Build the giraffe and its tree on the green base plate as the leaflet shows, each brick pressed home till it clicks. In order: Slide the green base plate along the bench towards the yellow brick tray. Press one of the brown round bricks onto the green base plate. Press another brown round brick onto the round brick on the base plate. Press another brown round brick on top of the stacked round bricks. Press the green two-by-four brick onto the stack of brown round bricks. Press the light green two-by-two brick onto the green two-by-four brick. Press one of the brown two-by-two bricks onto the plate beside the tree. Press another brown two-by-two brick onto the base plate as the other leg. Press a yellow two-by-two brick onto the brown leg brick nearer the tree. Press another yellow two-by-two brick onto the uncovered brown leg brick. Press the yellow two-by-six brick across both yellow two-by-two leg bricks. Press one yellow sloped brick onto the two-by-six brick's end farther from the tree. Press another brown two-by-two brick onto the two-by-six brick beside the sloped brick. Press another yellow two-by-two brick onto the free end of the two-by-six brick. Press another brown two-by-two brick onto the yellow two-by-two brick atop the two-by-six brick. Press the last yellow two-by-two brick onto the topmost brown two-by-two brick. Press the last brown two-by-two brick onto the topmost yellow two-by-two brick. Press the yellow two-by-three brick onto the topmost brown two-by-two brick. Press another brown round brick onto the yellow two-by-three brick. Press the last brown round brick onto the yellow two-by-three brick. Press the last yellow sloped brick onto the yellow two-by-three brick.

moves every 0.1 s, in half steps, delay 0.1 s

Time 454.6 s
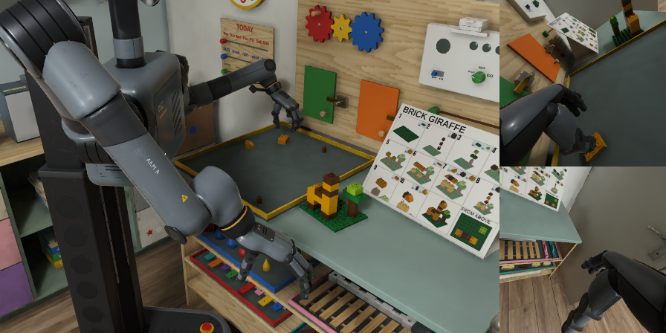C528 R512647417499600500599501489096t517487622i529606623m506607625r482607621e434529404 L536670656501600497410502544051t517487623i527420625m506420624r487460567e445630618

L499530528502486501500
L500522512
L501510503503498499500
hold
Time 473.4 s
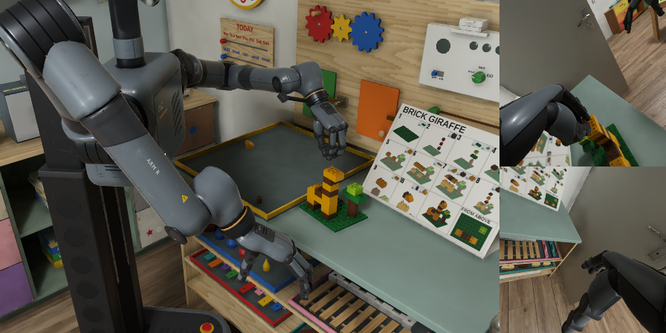C528 R512647417499600500599501489096t517487622i529606623m506607625r482607621e434529404 L555639529504600492443509582005t517464623i524444624m506441624r486458557e482610620

L500512500
hold
hold
hold
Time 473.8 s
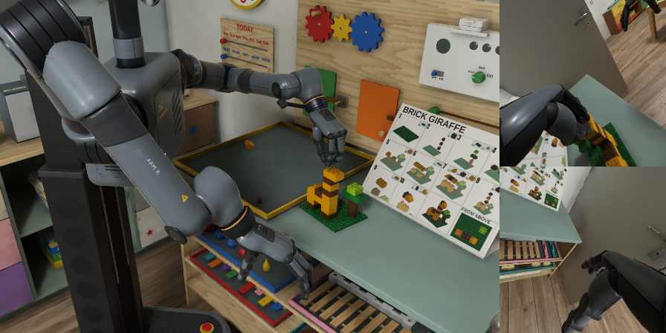C528 R512647417499600500599501489096t517487622i529606623m506607625r482607621e434529404 L555641529504600492444509582005t517464623i524444624m506441624r486458557e482610620

hold
L499502502
L499504502
L499504502
L499504502
L500506500
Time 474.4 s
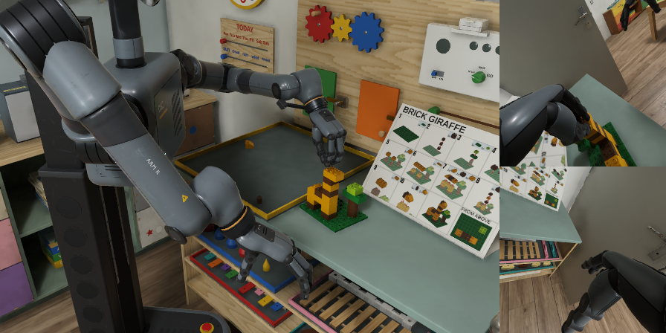C528 R512647417499600500599501489096t517487622i529606623m506607625r482607621e434529404 L554642529504600492444509582005t517464623i524444624m506441624r486458557e481611620

L500506500
L501506498
L503504499
L503506499
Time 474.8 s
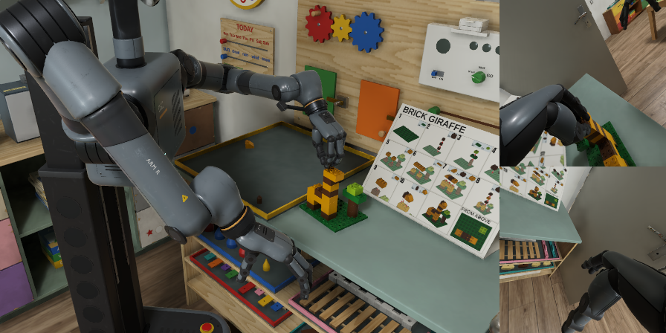C528 R512647417499600500599501489096t517487622i529606623m506607625r482607621e434529404 L555643529504600492444509582005t517464623i524444624m506441624r486458557e481611620

L500508500
L497514501
L497522501
L497522501
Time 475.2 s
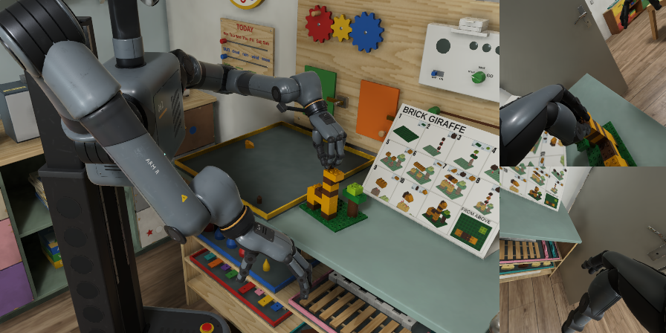C528 R512647417499600500599501489096t517487622i529606623m506607625r482607621e434529404 L555644529505600491444510582005t517464623i524445624m506442624r486458557e481612620

L500518500
L502508501
L502502501
hold
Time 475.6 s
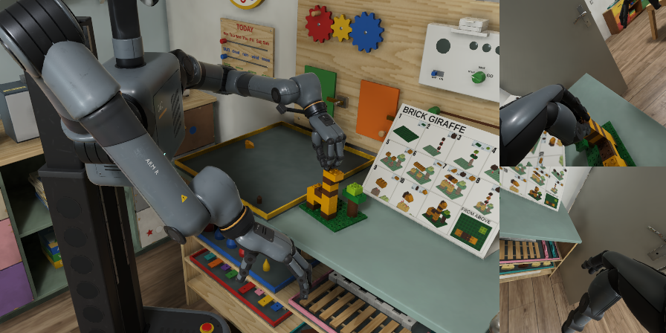C528 R512647417499600500599501489096t517487622i529606623m506607625r482607621e434529404 L555645529504600492444509582005t517464623i524445624m506442624r486458557e481612620

L501502503
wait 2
L500502500t502484494i499510496m500510495
Lt501494499i500503499m500504499
Lt500501500i500499500m500499500
Lt500501500i500499500m500499500
Lt500501500i500498500m500498500
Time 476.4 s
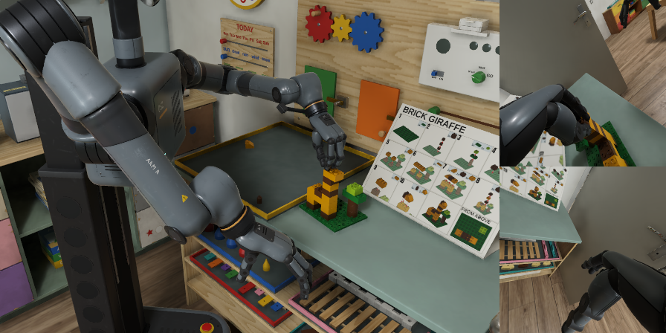C528 R512647417499600500599501489096t517487622i529606623m506607625r482607621e434529404 L555645529504600492444509582008t517466623i524443625m506440625r486458557e481612620

Lt500502500i500498500m500498500
Lt500502500i500497500m500498500
Lt500502499m500498499
Lt500501500
L500498500t500499500i500499500m500499500
Lt500500501i500497500r500501505
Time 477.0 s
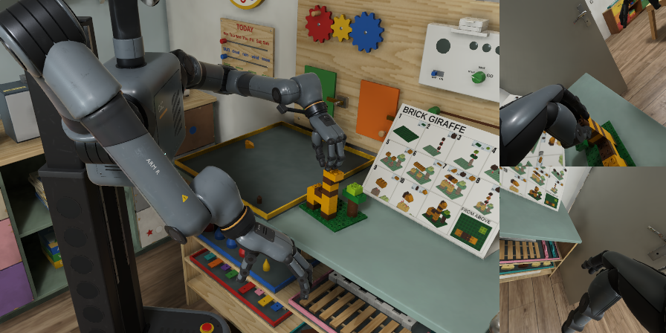C528 R512647417499600500599501489096t517487622i529606623m506607625r482607621e434529404 L555645529504600492444509582014t516469623i525440625m506437624r486458557e481612620

hold
Lt500501500r500501505
Lt500501500r500501505
Lr500501505
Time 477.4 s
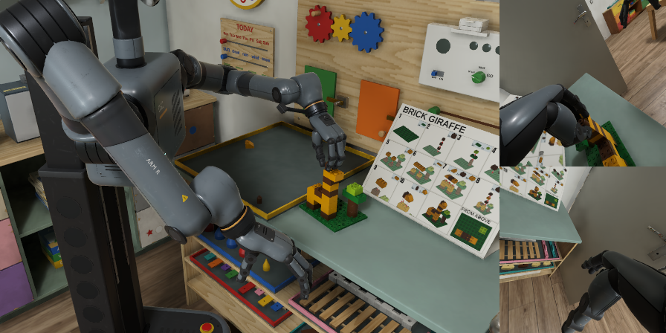C528 R512647417499600500599501489096t517487622i529606623m506607625r482607621e434529404 L555645529504600492444509582016t516469623i525437625m506437624r487459562e481612620

hold
hold
L500496500r500500501
L500494500
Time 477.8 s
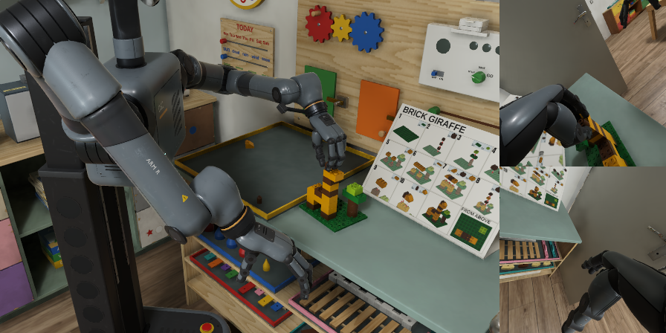C528 R512647417499600500599501489096t517487622i529606623m506607625r482607621e434529404 L555644529504600492444509582016t516469623i525437625m506437624r487460566e481612620

L500494500
hold
hold
hold
L500486500
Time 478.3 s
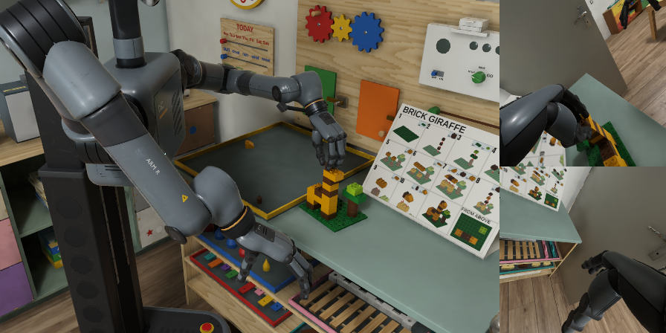C528 R512647417499600500599501489096t517487622i529606623m506607625r482607621e434529404 L555644529504600492444509582016t516469623i525437625m506437624r487460567e481611620

L497470501
L489460502500506500500
L476460504502512501500
L456474509502524504500
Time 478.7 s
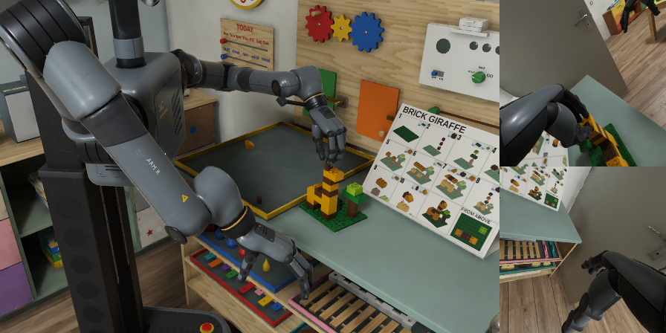C528 R512647417499600500599501489096t517487622i529606623m506607625r482607621e434529404 L553637529504600492446509584016t516469623i525437625m506437624r487460567e481608621

L435496515505538508500
L422528521505550508500
L420556524505556508500
L420578527502560508500
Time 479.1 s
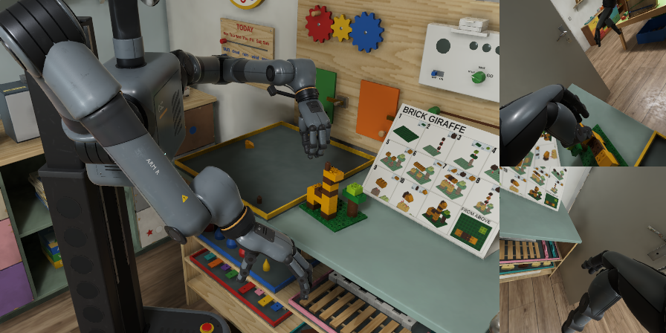C528 R512647417499600500599501489096t517487622i529606623m506607625r482607621e434529404 L539639533498600495473505596016t516469623i525437625m506437624r487460567e475605625

L421590530501558510500
L423594534501546510500
L427592536502532511500
L436582537503516509500
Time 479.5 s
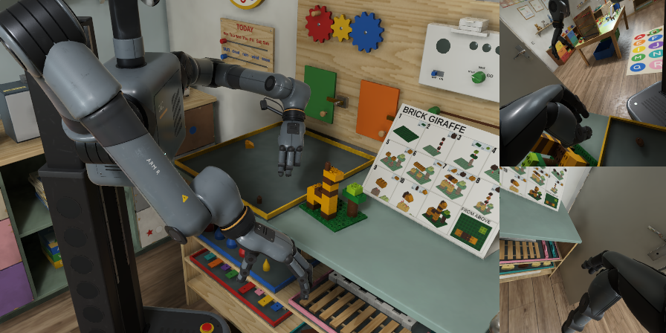C528 R512647417499600500599501489096t517487622i529606623m506607625r482607621e434529404 L522658540490599497510504599016t516469623i525437625m506437624r487460567e467608626

L447570534505504508500
L461558527504498505500
L474546519502496504500
L485532512502498504500
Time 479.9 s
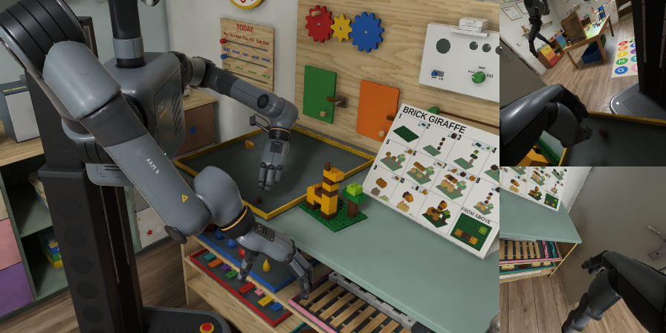C528 R512647417499600500599501489096t517487622i529606623m506607625r482607621e434529404 L511672546485599500513502599016t516469623i525437625m506437624r487460567e460608628

L492522505
hold
hold
hold
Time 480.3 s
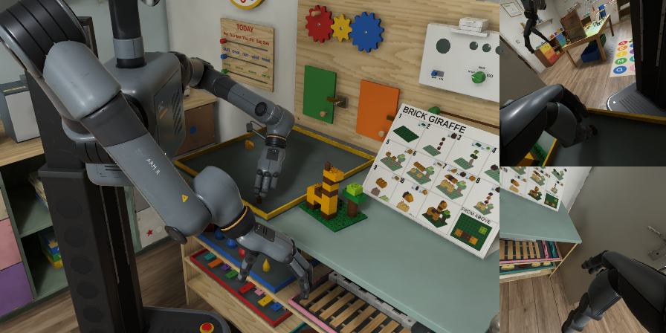C528 R512647417499600500599501489096t517487622i529606623m506607625r482607621e434529404 L510676547483599501512502599016t516469623i525437625m506437624r487460567e460609628

L500500500
Lt500504500i500497500m500497500
L502500501t500507500i501493500m500493500
hold
hold
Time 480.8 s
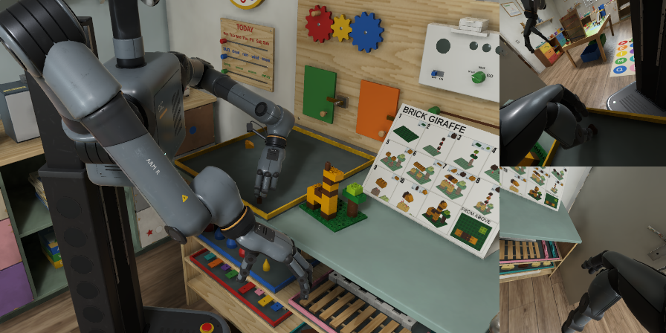C528 R512647417499600500599501489096t517487622i529606623m506607625r482607621e434529404 L510676548483599501512501599027t516475623i525432625m506431624r487460567e460609628

hold
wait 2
L497504508
L496508514
L495514511
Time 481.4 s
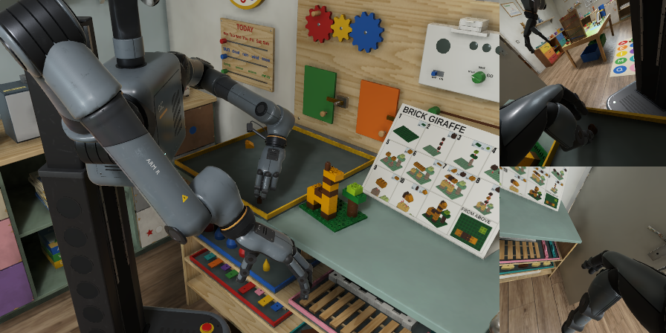C528 R512647417499600500599501489096t517487622i529606623m506607625r482607621e434529404 L510677549483599501512501599030t516476623i526430625m506430624r487460567e459608628

L497518505501500498500
L498522503
L499522502
L500516500
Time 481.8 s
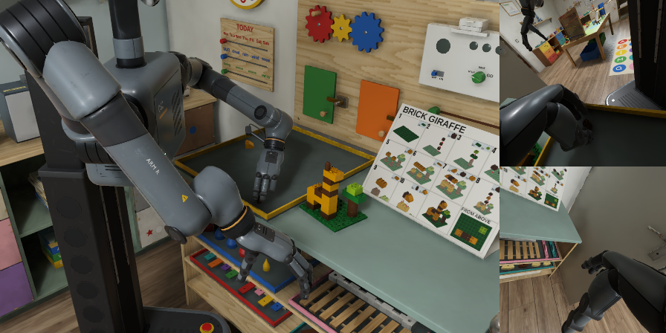C528 R512647417499600500599501489096t517487622i529606623m506607625r482607621e434529404 L509681550484599501512501599030t516476623i526430625m506430624r487460567e458610628

L500510500
hold
hold
hold
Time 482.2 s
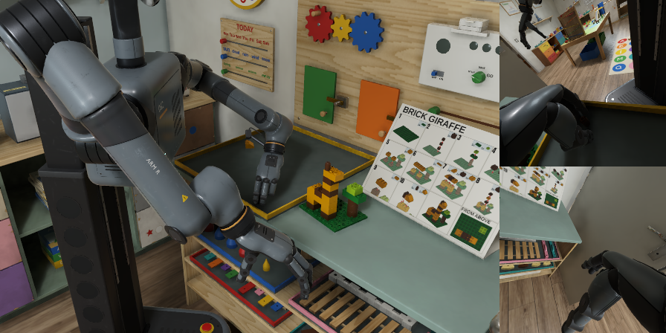C528 R512647417499600500599501489096t517487622i529606623m506607625r482607621e434529404 L509682550484599501512501599030t516476623i526430625m506430624r487460567e458610627

Lt501495500i500505500m500504500
hold
Li499505500m500504500
Lt500497500i499506500m500505500
Lt500497500i499505500
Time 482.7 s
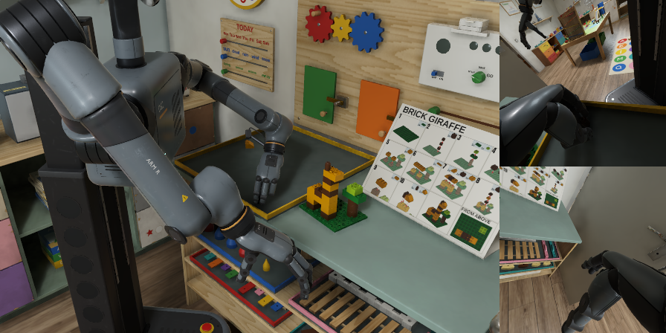C528 R512647417499600500599501489096t517487622i529606623m506607625r482607621e434529404 L509682550484599501512501599020t517471623i525436625m506434624r487460567e458610627

Li499506500m500505500
Lt500497500i499506500m500505500
Lt500497500i499506500m500505500
Lt500496500i499506499m500505500
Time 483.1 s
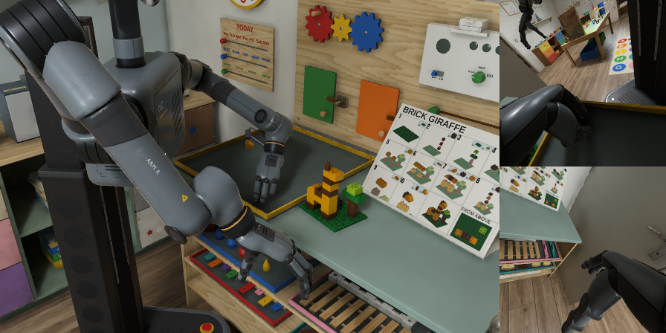C528 R512647417499600500599501489096t517487622i529606623m506607625r482607621e434529404 L509682550484599501512501599011t517469623i524442625m506440624r487460567e458610627

Lt500501500i500501499m500505500
Lm500502500
Lt501490497i499507498m500503498r500500499
Lt502481494i499511497m500505497r500500497
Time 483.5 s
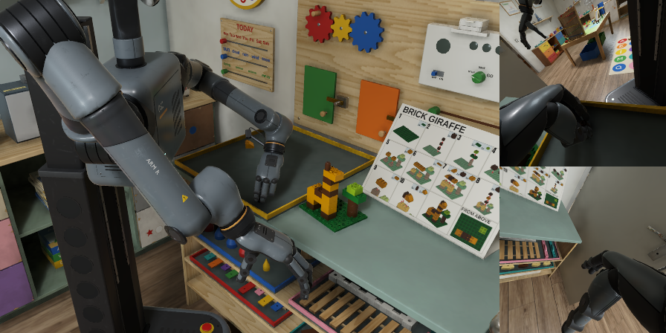C528 R512647417499600500599501489096t517487622i529606623m506607625r482607621e434529404 L509682550484599501512501599010t517469624i524443625m506443625r487460567e458610627

Lt502479493m500506496
Lt502482494i499510496m500507496r500500497
Lr500500497
Lr500500497
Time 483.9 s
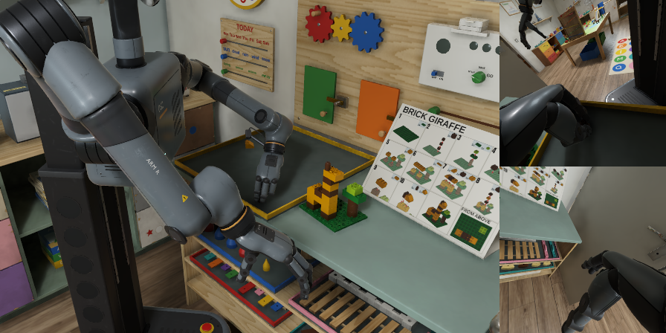C528 R512647417499600500599501489096t517487622i529606623m506607625r482607621e434529404 L509682550484599501512501599006t516467623i524445625m506443624r487460563e458610627

Lr500500497
hold
Lr500499497
hold
hold
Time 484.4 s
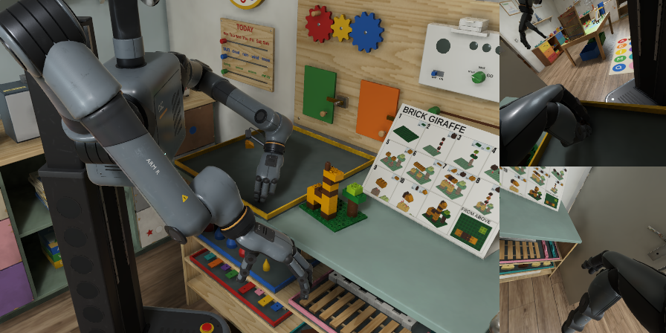C528 R512647417499600500599501489096t517487622i529606623m506607625r482607621e434529404 L509682550484599501512501599006t516467623i524445625m506443624r487459558e458610627

L500484500r500499498
L502466497
L512446489498498499500
L529432478497494498500
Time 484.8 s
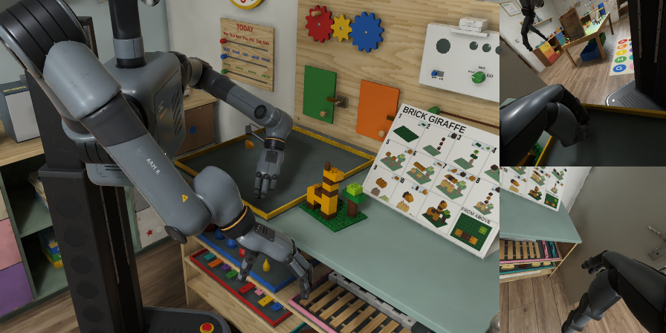C528 R512647417499600500599501489096t517487622i529606623m506607625r482607621e434529404 L510676549485599500512501599006t516467623i524445625m506443624r487458557e459608628

L551422459495490497500
L569418442493486496500
L578414439493476496500
L578414446493464496500
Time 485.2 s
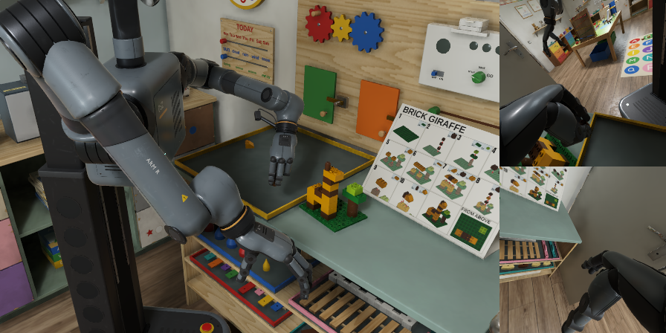C528 R512647417499600500599501489096t517487622i529606623m506607625r482607621e434529404 L524658538488599495500505600006t516467623i524445625m506443624r487458557e468610625

L574414460494452498500t503480493i499511496m500509496r500499500
L568416473497440501500t504478492i499513495m500510495
L566424486499434502500t504475491i499514495m500511495
L566434493496434502500i499514494
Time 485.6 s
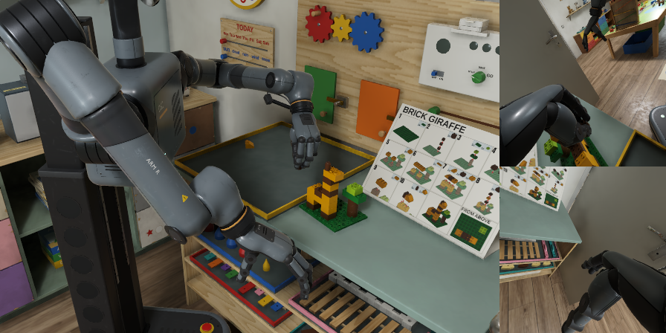C528 R512647417499600500599501489096t517487622i529606623m506607625r482607621e434529404 L539641531491599489460506591006t517466623i524445625m506443624r486457557e475607624

L570448498496438502500
L572462504496444502500i499515494
L566482505496452502500
L556500505496462502500
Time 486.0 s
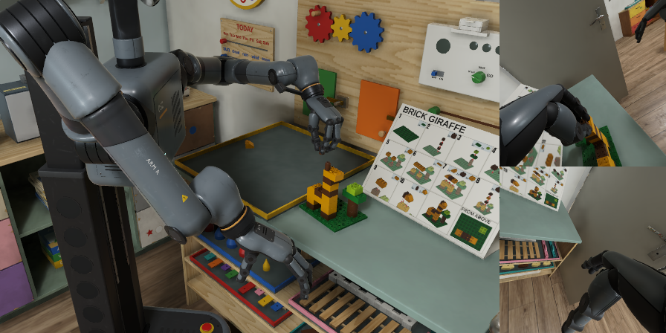C528 R512647417499600500599501489096t517487622i529606623m506607625r482607621e434529404 L554632531495599484426507567006t517466623i524444625m506443624r486457557e481606622

L538522503496476502500
L519538503499486502500
L508538503500494500500t504479492i499513494m500510495
L502526501t503484495i499511496m500508496
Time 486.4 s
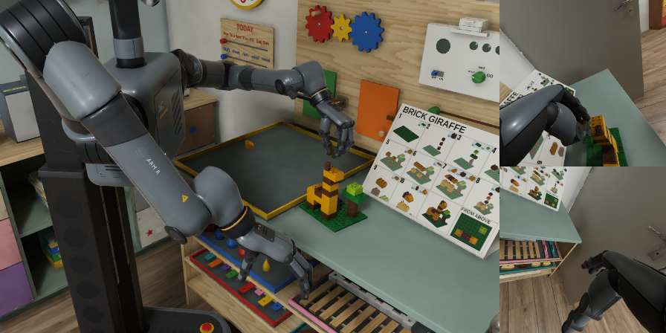C528 R512647417499600500599501489096t517487622i529606623m506607625r482607621e434529404 L560638532496598482418507557006t517466623i524445625m506443624r486457557e482609620

hold
L500504500t503484494
Lt503483494
hold
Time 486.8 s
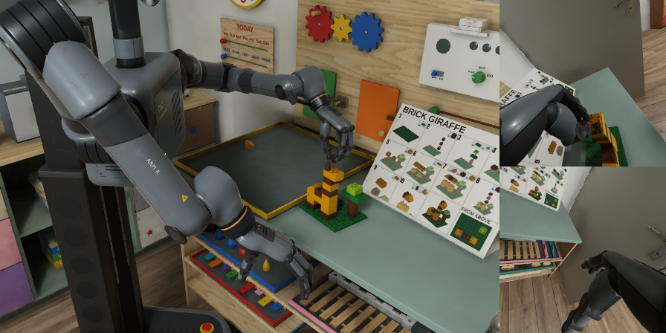C528 R512647417499600500599501489096t517487622i529606623m506607625r482607621e434529404 L560640532496598482419507558006t517466623i524444625m506443624r486457557e482610620

hold
L492502497
L486504496
L491508496
L497510498
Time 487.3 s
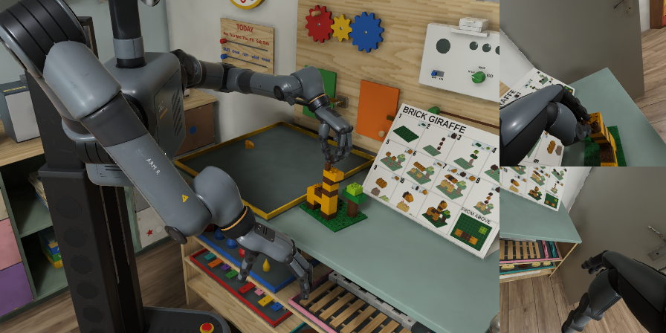C528 R512647417499600500599501489096t517487622i529606623m506607625r482607621e434529404 L558640531496598482419508558006t517466623i524444625m506443624r486457557e481610620

L500512500
L500508500
L500506500
L501506498
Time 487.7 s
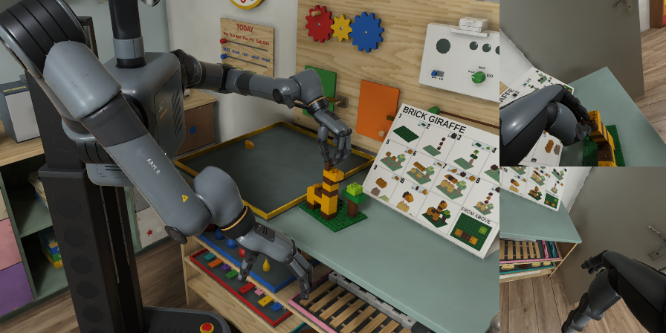C528 R512647417499600500599501489096t517487622i529606623m506607625r482607621e434529404 L558642531496598482419507558006t517466623i524444625m506443624r486457557e480611620

L500508500
L500508500
L498514499
L498520499t503481493i499512495m500509496
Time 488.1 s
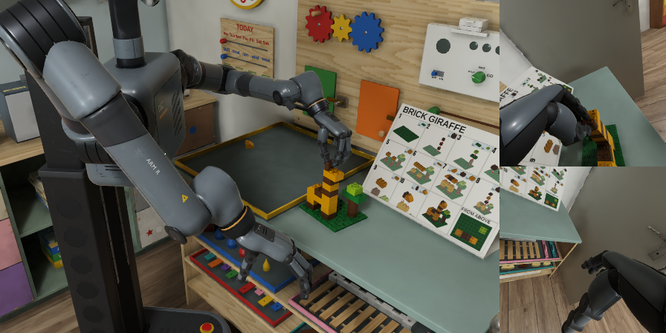C528 R512647417499600500599501489096t517487622i529606623m506607625r482607621e434529404 L559644531496598482419508558006t517466623i524444625m506443624r486457557e480612620

L497516501t503478492i499514494m500510495
Lt503476491i499514494m500511495
L500508500
L502502501
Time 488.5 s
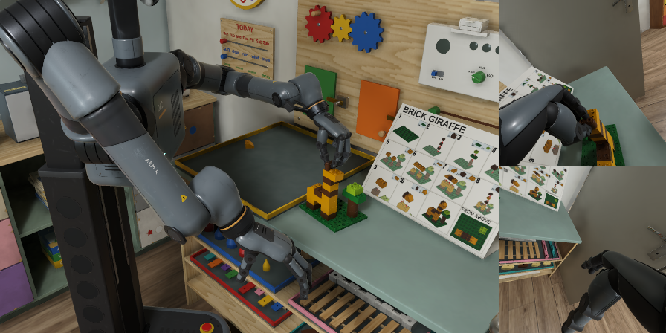C528 R512647417499600500599501489096t517487622i529606623m506607625r482607621e434529404 L558645531497598482419508558006t517466623i524445625m506443624r486457557e480612620

L501500503
hold
L500502500
hold
Lt502484494i499510496m500508496
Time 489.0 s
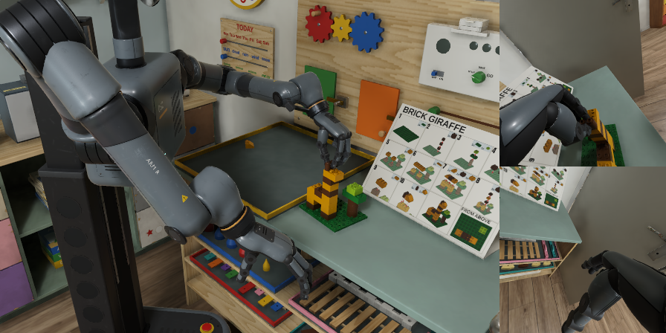C528 R512647417499600500599501489096t517487622i529606623m506607625r482607621e434529404 L559644531496598482419508558007t517467623i524444625m506443624r486457557e480612620

Lt501495499i500503499m500503499
Lt500501500i500499500m500499500
Lt500501500i500499500
Lt500501500i500498500m500498500
Lt500502500i500498500m500498500
L500500500t500502500i500498500m500497500
Lt500502500i500498500
Lt500501500i500498500
